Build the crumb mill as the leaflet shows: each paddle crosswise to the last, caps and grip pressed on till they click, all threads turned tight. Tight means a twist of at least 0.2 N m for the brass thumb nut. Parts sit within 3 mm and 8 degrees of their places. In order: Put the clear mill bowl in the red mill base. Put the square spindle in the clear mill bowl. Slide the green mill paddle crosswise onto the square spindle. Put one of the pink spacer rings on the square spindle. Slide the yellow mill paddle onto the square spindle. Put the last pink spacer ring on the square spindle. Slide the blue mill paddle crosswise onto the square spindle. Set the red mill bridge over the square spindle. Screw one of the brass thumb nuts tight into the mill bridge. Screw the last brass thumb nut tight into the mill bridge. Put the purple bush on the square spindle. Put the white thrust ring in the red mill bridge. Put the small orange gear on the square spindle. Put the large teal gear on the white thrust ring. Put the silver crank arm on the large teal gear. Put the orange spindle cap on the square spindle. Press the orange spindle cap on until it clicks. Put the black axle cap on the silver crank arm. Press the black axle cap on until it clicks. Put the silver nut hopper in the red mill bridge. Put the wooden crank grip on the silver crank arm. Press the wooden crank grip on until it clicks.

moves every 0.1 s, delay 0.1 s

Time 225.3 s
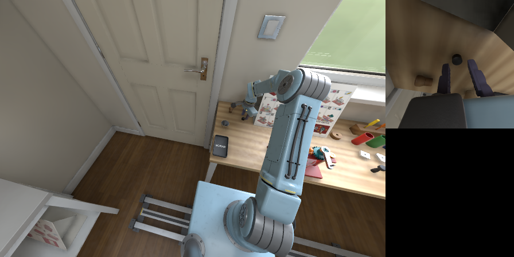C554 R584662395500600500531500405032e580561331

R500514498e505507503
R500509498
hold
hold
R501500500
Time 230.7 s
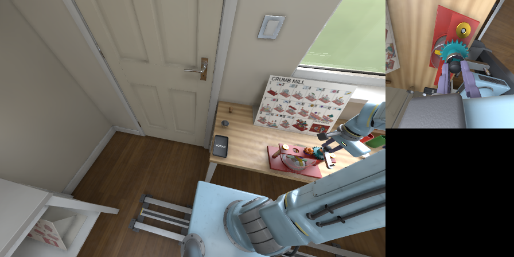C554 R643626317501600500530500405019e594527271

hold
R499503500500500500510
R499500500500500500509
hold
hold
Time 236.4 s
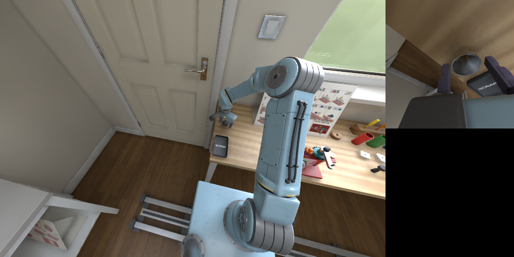C554 R546660380500600500574500433061e565551326

hold
R500500500
hold
R500500500500500500460
R500500500500500500460
R500500500500500500460
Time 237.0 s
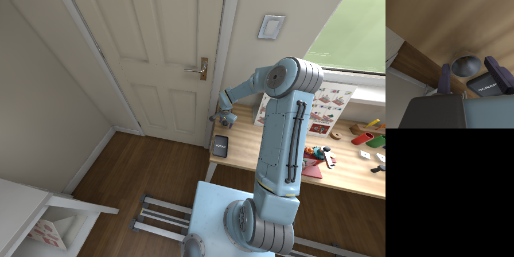C554 R546661380500600500574500433052e565551326

R500500500500500500490
R500500500500500500490
R500500500500500500490
R500498500
R500491500
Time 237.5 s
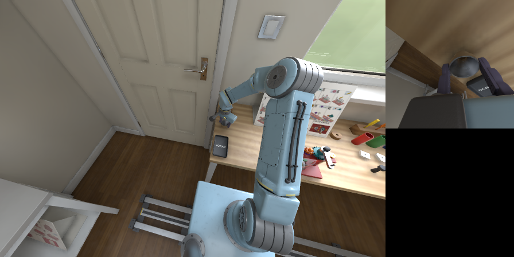C554 R546661380500600500574500433049e565550326

R501483499
R504480497e507489489
R509482493
R518482486
R527479479
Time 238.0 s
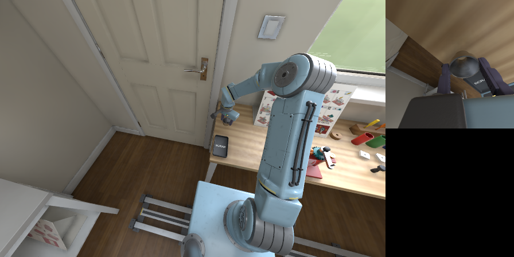C554 R549652378500600500574500433049e569544319

R537473473
R543469468
R546467465
R546467466
R545467466
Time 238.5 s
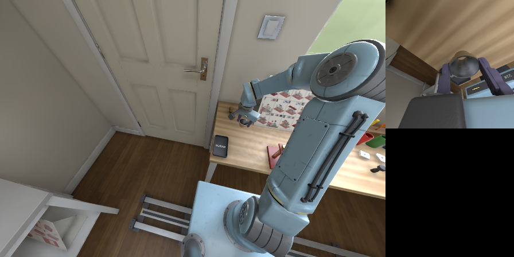C554 R570636362500600500574500432049e577531298

R547467465
R547472465
R549478464
R551488462e505493471
R551499462e510497478
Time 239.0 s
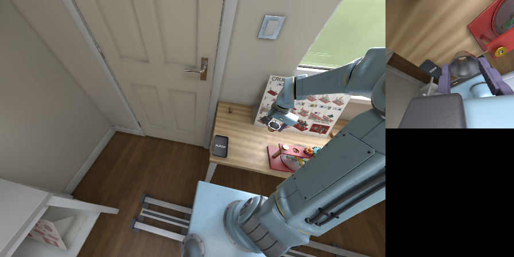C554 R596621342500600500574500432049e578523277

R547508465499500499500e513501486
R539513471
R528512480
R519508487
R509503493
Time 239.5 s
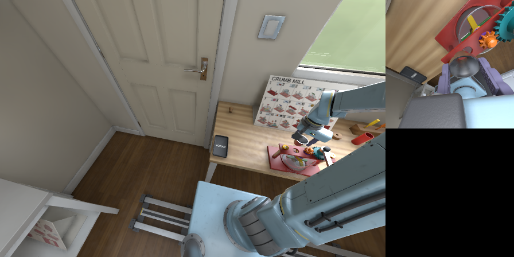C554 R617626327500600500574500432049e585523272

hold
R500500500
hold
hold
hold
R497505496501500501500
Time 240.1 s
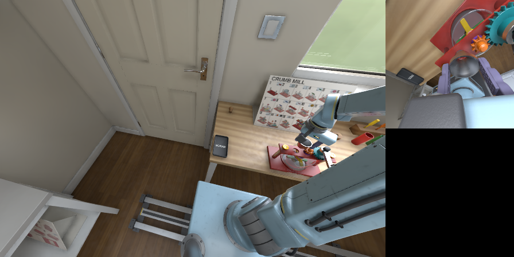C554 R618626326500600500574499432049e585524272

R494510493503500502500
R495513494
R497513497501500501500
R499512500
R500508500
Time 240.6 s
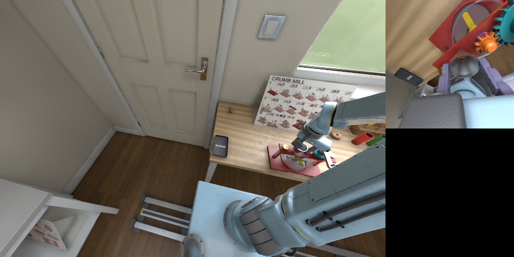C554 R616633324498600503574503432049e587524272

R500505500
hold
hold
R500500500500500500510
R500500500500500500509
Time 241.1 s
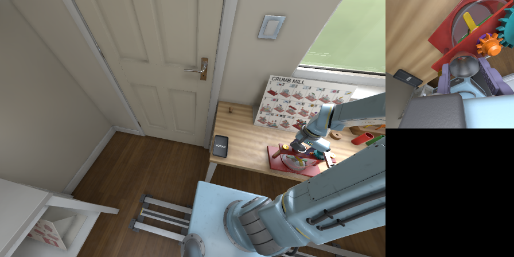C554 R616634324498600502574503432049e588525273

hold
hold
R500499500
R499495500
R498490501
R499484501
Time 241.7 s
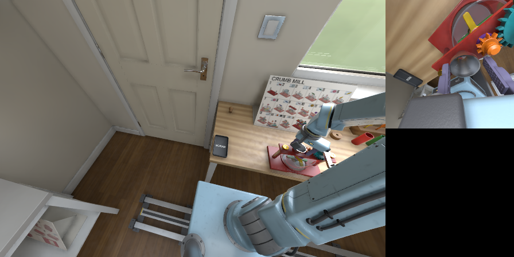C554 R616632324498600502574503432058e586524272

R499481502500499500500
R496485507
R492493514500498500500
R486498524500497500500
R481500534500496500500
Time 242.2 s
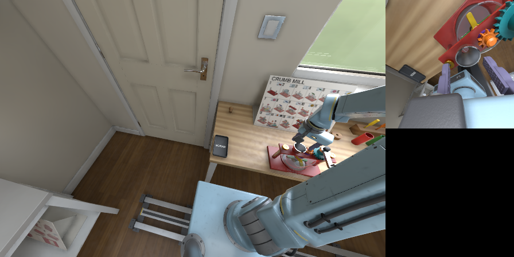C554 R614625328498600502575503434058e583523272

R475501544499494500500
R472501550500493500500
R469500554500493499500
R469501554500494499500e505515535
R470504554500494500500
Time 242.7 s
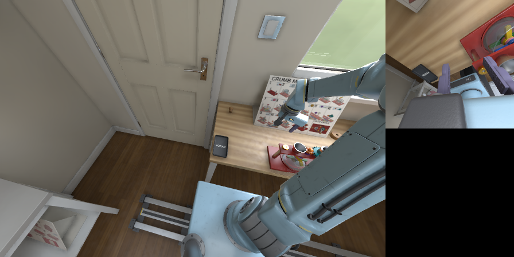C554 R599626354499600501582501443058e585529289

R471508552500493500500
R470513551500493500500
R470517551500494500500
R472522551500494500500
R473525549500494500500
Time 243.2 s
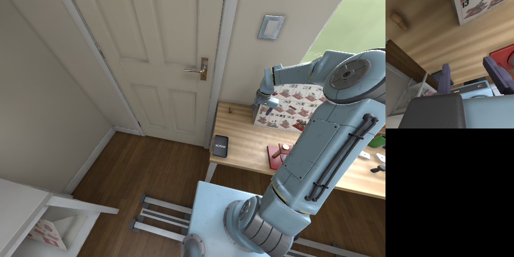C554 R583632382499600500589501454058e584543313

R473526548500494500500
R473526547501494499500
R474525545501494499500
R476523542500495500500
R483519533500496500500
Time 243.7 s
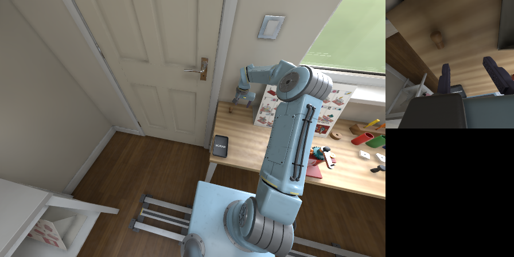C554 R567647410500600499594500465058e575565335

R488516524501497500500
R493515514501498500500
R497514506
R499508502
hold
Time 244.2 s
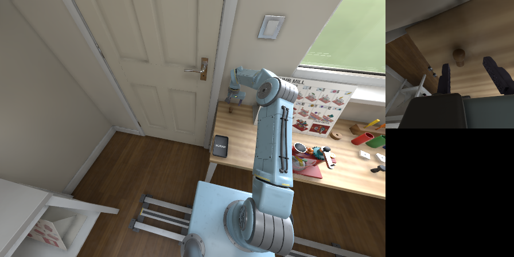C554 R563655417500600500595500468058e572574341

hold
hold
hold
R501508497500500500479
R502516494e507503500
R502521495e507508503
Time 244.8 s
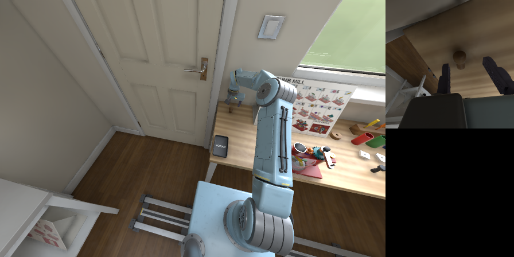C554 R563658416500600500595500468049e573575341

R501522498
R501518500
R502512499
R502506499
R501502500
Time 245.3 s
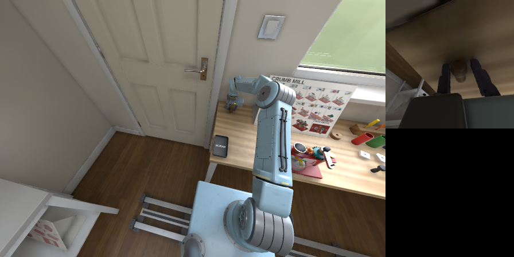C554 R564666415500600500595500468037e574579342

hold
hold
R500500500500500500463
hold
hold
hold
